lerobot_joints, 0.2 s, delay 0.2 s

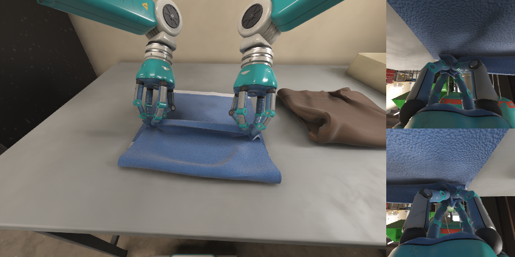R joints 89 28 -113 70 -37 78 0, 378 -118 841, -65 9 -75, -62 -63 46, 9, tips 0 -11 118, 10 0 123, 0 11 123, -9 0 123. L joints 79 14 -91 48 -62 101 -7, 407 90 841, -65 10 -75, 42 -78 -47, 8, tips 0 12 119, 9 0 122, 0 -10 123, -8 0 123. Torso joints 449. Base. Head 0 43. Camera 160 0 1047, 73 0 -68, 0 -100 0
{"right_j1.pos": 88.7, "right_j2.pos": 27.6, "right_j3.pos": -112.9, "right_j4.pos": 70.2, "right_j5.pos": -36.8, "right_j6.pos": 78.1, "right_j7.pos": 0.5, "right_grip.pos": 7, "right_thumb_x.pos": 0.0, "right_thumb_y.pos": -11.4, "right_thumb_z.pos": 118.2, "right_index_x.pos": 10.1, "right_index_y.pos": 0.0, "right_index_z.pos": 122.5, "right_middle_x.pos": 0.0, "right_middle_y.pos": 10.5, "right_middle_z.pos": 123.2, "right_ring_x.pos": -8.7, "right_ring_y.pos": 0.0, "right_ring_z.pos": 123.2, "left_j1.pos": 79.4, "left_j2.pos": 14.5, "left_j3.pos": -90.9, "left_j4.pos": 48.3, "left_j5.pos": -61.8, "left_j6.pos": 101.0, "left_j7.pos": -6.7, "left_grip.pos": 7, "left_thumb_x.pos": 0.0, "left_thumb_y.pos": 11.6, "left_thumb_z.pos": 118.6, "left_index_x.pos": 9.5, "left_index_y.pos": 0.0, "left_index_z.pos": 122.2, "left_middle_x.pos": 0.0, "left_middle_y.pos": -10.0, "left_middle_z.pos": 122.5, "left_ring_x.pos": -8.0, "left_ring_y.pos": 0.0, "left_ring_z.pos": 122.8, "t1.pos": 449.0, "forward.pos": 0.0, "left.pos": 0.0, "turn_left.pos": 0.0, "pan.pos": 0.0, "tilt.pos": 43.0}

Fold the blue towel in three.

{"right_j1.pos": 88.5, "right_j2.pos": 27.6, "right_j3.pos": -112.6, "right_j4.pos": 69.7, "right_j5.pos": -36.3, "right_j6.pos": 79.2, "right_j7.pos": 0.1, "right_grip.pos": 0, "right_thumb_x.pos": 0.0, "right_thumb_y.pos": 1.4, "right_thumb_z.pos": 109.8, "right_index_x.pos": -22.9, "right_index_y.pos": 0.0, "right_index_z.pos": 95.0, "right_middle_x.pos": 0.0, "right_middle_y.pos": -22.7, "right_middle_z.pos": 94.6, "right_ring_x.pos": 26.2, "right_ring_y.pos": 0.0, "right_ring_z.pos": 93.7, "left_j1.pos": 79.2, "left_j2.pos": 13.8, "left_j3.pos": -90.8, "left_j4.pos": 46.8, "left_j5.pos": -61.2, "left_j6.pos": 102.6, "left_j7.pos": -7.3, "left_grip.pos": 0, "left_thumb_x.pos": 0.0, "left_thumb_y.pos": -3.5, "left_thumb_z.pos": 109.3, "left_index_x.pos": -22.5, "left_index_y.pos": 0.0, "left_index_z.pos": 95.2, "left_middle_x.pos": 0.0, "left_middle_y.pos": 22.7, "left_middle_z.pos": 95.2, "left_ring_x.pos": 25.5, "left_ring_y.pos": 0.0, "left_ring_z.pos": 93.7, "t1.pos": 449.0, "forward.pos": 0.1, "left.pos": 0.0, "turn_left.pos": 0.0, "pan.pos": 0.0, "tilt.pos": 42.9}
